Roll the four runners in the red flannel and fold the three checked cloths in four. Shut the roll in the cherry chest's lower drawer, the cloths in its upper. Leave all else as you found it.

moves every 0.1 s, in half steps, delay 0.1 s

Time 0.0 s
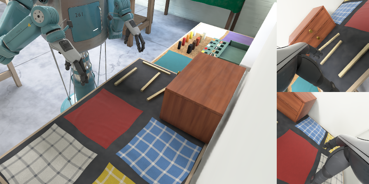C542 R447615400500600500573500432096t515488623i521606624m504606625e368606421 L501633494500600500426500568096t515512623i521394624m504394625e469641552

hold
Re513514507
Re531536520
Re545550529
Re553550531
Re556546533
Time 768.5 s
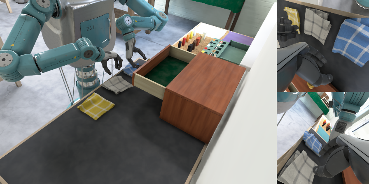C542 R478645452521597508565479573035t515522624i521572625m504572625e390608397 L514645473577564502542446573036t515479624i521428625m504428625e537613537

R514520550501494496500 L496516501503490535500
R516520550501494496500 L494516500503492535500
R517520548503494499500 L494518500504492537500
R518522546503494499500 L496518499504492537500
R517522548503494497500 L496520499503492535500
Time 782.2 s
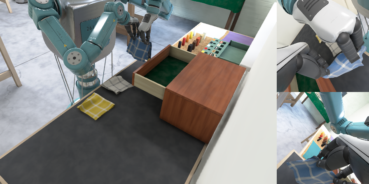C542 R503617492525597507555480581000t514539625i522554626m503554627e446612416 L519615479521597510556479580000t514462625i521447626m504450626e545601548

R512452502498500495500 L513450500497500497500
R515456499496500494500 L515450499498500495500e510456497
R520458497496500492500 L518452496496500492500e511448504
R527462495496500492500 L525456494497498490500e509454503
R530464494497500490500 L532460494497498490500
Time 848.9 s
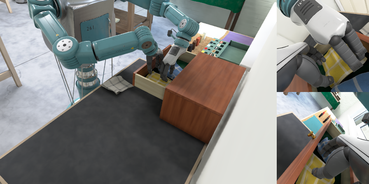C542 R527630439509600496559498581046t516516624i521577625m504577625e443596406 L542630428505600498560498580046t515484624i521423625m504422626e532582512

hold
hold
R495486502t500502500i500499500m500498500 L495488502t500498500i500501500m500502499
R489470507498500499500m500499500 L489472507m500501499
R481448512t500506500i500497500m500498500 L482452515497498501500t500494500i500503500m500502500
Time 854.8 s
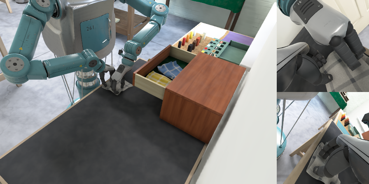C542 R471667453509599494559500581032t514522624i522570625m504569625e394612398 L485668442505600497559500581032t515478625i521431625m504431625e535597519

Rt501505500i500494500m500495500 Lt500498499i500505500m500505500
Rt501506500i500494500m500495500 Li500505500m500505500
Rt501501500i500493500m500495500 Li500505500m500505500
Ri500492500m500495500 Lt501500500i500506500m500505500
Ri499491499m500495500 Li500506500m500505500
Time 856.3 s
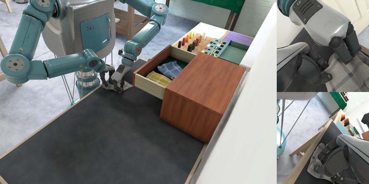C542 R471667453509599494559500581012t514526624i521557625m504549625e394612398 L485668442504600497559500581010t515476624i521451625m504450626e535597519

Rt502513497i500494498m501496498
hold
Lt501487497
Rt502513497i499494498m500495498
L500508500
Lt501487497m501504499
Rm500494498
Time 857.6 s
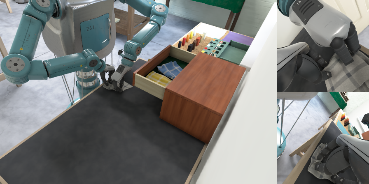C542 R471667454509599494559500581007t514529624i521553625m504549626e395612398 L485668441505600497559500581003t515471624i522453624m505453625e535597519

R502508501i500492497m501493497
hold
L501508498
R499508502i499493497
hold
Rt503517496
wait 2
R502504501 L500504500
R502500501 L500500500
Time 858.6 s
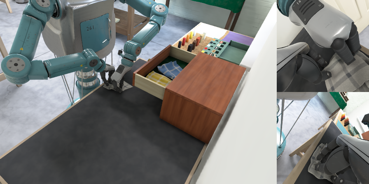C542 R471667454509599494559500581006t513529625i521552625m505548626e395612398 L485668441505600497559500581003t515471624i522453624m505453625e535597519

R500494500 L503494499
R500486500i499492497 L502486501
R500482500 L502480501
R500480500 L500478500
R500480500t505514496 L500478500
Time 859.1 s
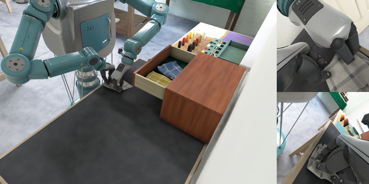C542 R471665454509599494559500581001t512533624i521551625m505548626e395611397 L485665441505600497559500581003t515471624i522453624m505453625e535596519

R500480500 L500478500
R500480500 L500478500
R500480500499500502500 L502480501
R500480500 L502480501
R500480500 L502480501
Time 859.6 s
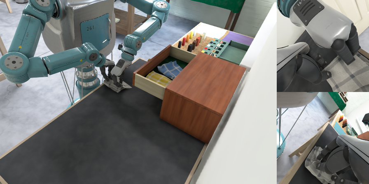C542 R471659454508599494559500581001t512533624i521551625m505548626e396609396 L485659441504600497559500581003t515471624i522453624m505453625e536592519

R498486499502500501500 L500486500
R500492500 L500492500502502501500
R501496498 L500496500
hold
R500500500
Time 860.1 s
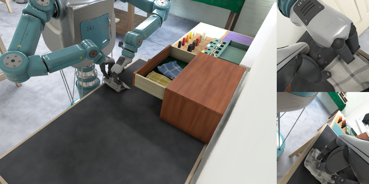C542 R471656454508600494559500581001t512533624i521551625m505548626e396608396 L485656441504600498559499580003t515471624i522453624m505453625e537591520

hold
hold
R500504500 L500504500
R498508499 L498508499
R498512499 L499512497
R498516499 L499516497
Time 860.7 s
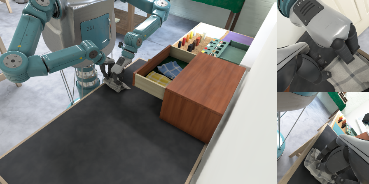C542 R471657454508600494559500581001t512533624i521551625m505548626e396608396 L485657441504600498560500580003t515471624i522453624m505453625e537591519

R498520499 L499520497
R499520497 L499520497e497506497
R499520497 L499518497e497504497
R497520497 L497518497
R497520497 L497520497
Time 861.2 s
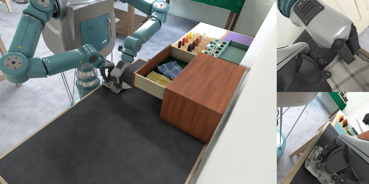C542 R471662453508600494559500581001t512533624i521551625m505548626e395609397 L484662441504600498560499580003t515471624i522453624m505453625e535593518

R496518494 L498520495
R496518494 L498518495
R498518495 L498516495
R497514497 L497512497
R498508499 L497508497498500499500
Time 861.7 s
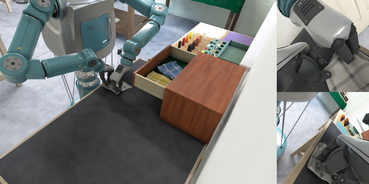C542 R470666452508600494559500581001t512533624i521551625m505548626e393611397 L484666439504600498559499580003t515471624i522453624m505453625e534596517

L499504497
R500504500
hold
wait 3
R498506499 L500504500
R501508498 L502508501
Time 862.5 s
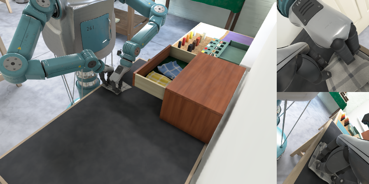C542 R470667452508599494559500581001t512533624i521551625m505548626e393611397 L483667439504600497559500580003t515471624i522453624m505453625e533597517

hold
hold
R498504499
hold
hold
R500500500500500500500 L500500500
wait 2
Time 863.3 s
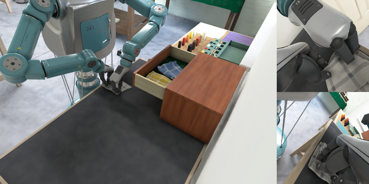C542 R470667452509599494559500581001t512533624i521551625m505548626e393611397 L483667439505600497559500580003t515471624i522453624m505453625e533597517

hold
R500500500 L500500500
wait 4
R500504500t504511497i499496499m499498498 L500502500t501489497i498505498m500500499
R499506497t504500499i500508500m499510499 L502506501t500498500i500491502m499488501
R499506497t504489501i500520501m499522500 Lt500508501i501477502m499477501
Rt503485501i500522501m500526501 Lt500511500i500474500m500481500
Rt502484501i500519500m500517500 Lt500513501i499476499m500484500
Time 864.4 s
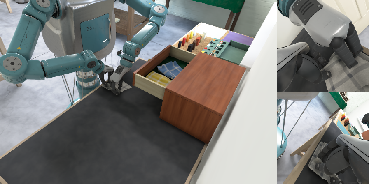C542 R470667452509599494559500581018t514530624i521564625m504563626e392611398 L483668439504600497559500580018t515472624i522442626m504437626e533598517

Rt502486500i500514499 Lt500511500i498481498
Ri500510499 L500504500t500509500i499494499m500495500
Rt500499500 Lt500507500i500502501
Rt499503500i500502500
Ri500500501 Lt500499501i501499501m500501500
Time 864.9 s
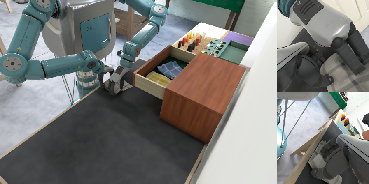C542 R470668452508599494559500581047t516515624i521580624m504575626e392611398 L483668439505600497559500580045t515484624i521423625m504425625e533598517

Ri500498501 Lt501491500i500501500m500503500
Rt500504499m500498499 Lt501486498i500504499m500504499
Rt501509499i500495500m500496499 Lt501484498i500507499m500505499
Rt501513498i500492499m500495499 Lt501490498m500504499
Rt501511498i500492499m500495499 Lt500497500i500502500
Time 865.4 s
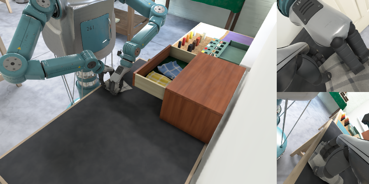C542 R470668452509599494559499581036t516524623i521577625m504572625e392611398 L484668439505600497559500580027t516471623i521428625m504430625e533598517

Rt500506499 Lm500502500
Rt500500501m500497500 Lt500502501i500499500
Rt499498501i500500501 Lt500503501
R499502497t499497501 L501502503
Rm500499501 Lt500503501i500499501
Lt500503501m500500501
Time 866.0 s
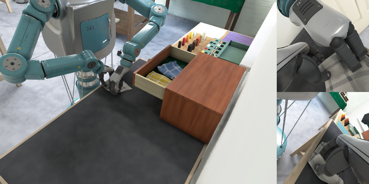C542 R470668451509599494559499581026t515529623i521572625m504567624e392611398 L484668439504600497559500580025t515470623i521428625m504432624e533598517

Lt500503501
R499502497m500499500 L502504501
Rt500499501 Lm500501500
L501504503
hold
R499502497i500499500m500499500 L503504503
hold
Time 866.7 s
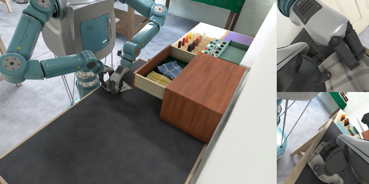C542 R469668451509599494559499581027t515527624i521572625m504567625e392611397 L484668440504600497559500580026t515471623i521427626m504433625e534598517

hold
Rm500499500
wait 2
Rm500499500
Ri500499500
hold
Rt500501500
hold
Rm500499500
Ri500499500
Rt500499500i501500500m500501500 Lt500504501m500499500
R499500497t500493500i500504500m500507500 L500502500502500501500t500510501i500496500m500493500
R499498497t500487500i500509500m500514500 L500498500t500515501i500493500m500487500
R499494497t500487500i500509500m500514500 L498494499503500499500t500515501i500492500m500488500
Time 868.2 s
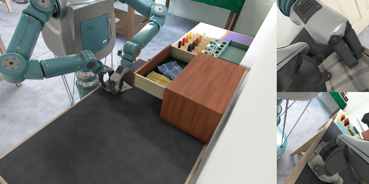C542 R469667451508599494559500581033t515524625i521573626m504570626e392610397 L484668440504600498559499580033t515475624i521425626m504429625e534597517

R498492499503500499500t500491500i500508500 L498492499t500512500i500495500
R498490499i500503500 L499490497503500499500
R499490497503500499500 L499490497t500502500
R499490497 L499490497
R499490497501500498500 L498490499501500498500t500499500
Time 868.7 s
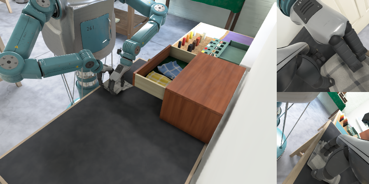C542 R469665450509599496559498581054t515513625i521582626m504582626e390609397 L484665439505600499559497580055t515489624i521419626m504419625e533596516

R499490497503500499500 L498490499503500497500t500499500
R499492497503500499500 L498490499
R499492497 L499492497
R498492499501500498500 L499494497
R498494499 L500494500
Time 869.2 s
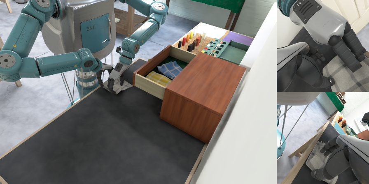C542 R468663450510599497559496581054t515512625i521582626m504582626e389608397 L483663439507600501559495580054t515488624i521419626m504419625e533594515

L500496500
hold
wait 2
R500502500 L500504500
R502506501 L500508500
R502512501 L502512501
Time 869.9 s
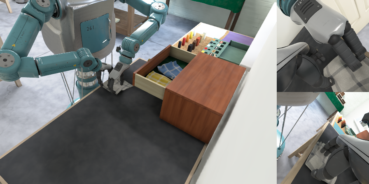C542 R468662450511599497559496581054t515512625i521582626m504582626e388607396 L483662439507600501559495580054t515488624i521419626m504419625e533594515

R502516501 L502516501501498498500
R503518499 L504518501
R503518499 L504516501
R502514501 L504512501
R500508500 L502510501
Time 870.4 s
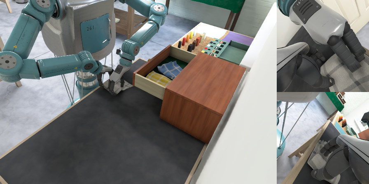C542 R469666450511599497559496581054t515512625i521582626m504582626e389609397 L484666439507600501558495581054t515488624i521419626m504419625e533596515

R500504500
hold
hold
hold
R500502500 L498502499
R500506500 L500506500
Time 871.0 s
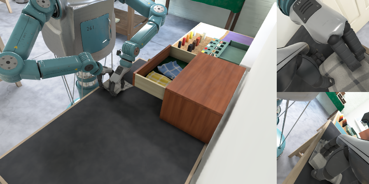C542 R469667450511599497559496581054t515512625i521582626m504582626e389610397 L484668439507600501558495581054t515488624i521419626m504419625e532597515

R500510500 L500510500
R501510498 L502510501
R501510498
hold
R501508498
R501506498 L502508501t500499500
Rm501500500
Li501498500
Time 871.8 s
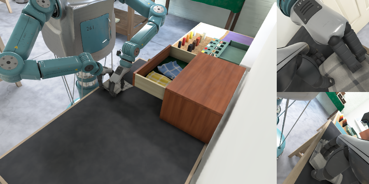C542 R469668450511599497559496581054t515512624i521581625m505581625e389610397 L484668439507600500559496581054t515488624i521420625m504419625e532597516

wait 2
R502506501t500505500i500495500m500495500 L503508503t500495500i500505500m500505500
R503506503 L504508506
R503506503i500495500m499495500 L506508506t500495500m500505500
R503506503t500505500i500495500m499495500 L507508509t500495500i500505500m500505500
R503506503i500495500m500495500 L507508509i500505500m500505500
R505506504t500505500i500495500m500495500 L508508507t500496500i500505500m500505500
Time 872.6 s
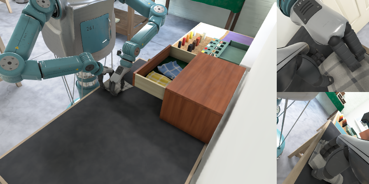C542 R470668451511599498559495581046t515515625i521577625m504576625e390611398 L484668440507600500559496581045t515483624i521422625m504425625e533597516

R505506504t501505500i500495500m500495500 L508508507t501496500i500505500m500505500
R503506503t501505500i500495500m500495500 L508508507t500496500i500505500m500505500
R503506503t500505500i500495500m500495500 L507508509t500496500i500505500m500505500
R503506503t500505500i500495500m500494500 L506508508t500496500i500505500m500505500
R503508503t500506500i500495500m500494500 L506508506t500496500i500505500m500505500
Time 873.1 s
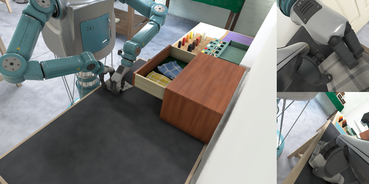C542 R471668452511599498559495581034t515520625i521570625m504568626e391611398 L485668441507600500559496581032t515477624i521426625m504433625e534597518

R503508503t500506500i500495500m500494500 L508508507t500496500i500505500m500505500
R503508503t500507500i500495500m500494500 L507508509t500496500i500506500m500505500
R503508503499500502500t501507499i500495500m500494499 L507508509t500496500i500506500m500506500
R503508503t501508499i500495500m500494499 L508508507t500496500i500506500m500506500
R503508503i500495500m500494499 L508508507t501497500i500507499m500506499
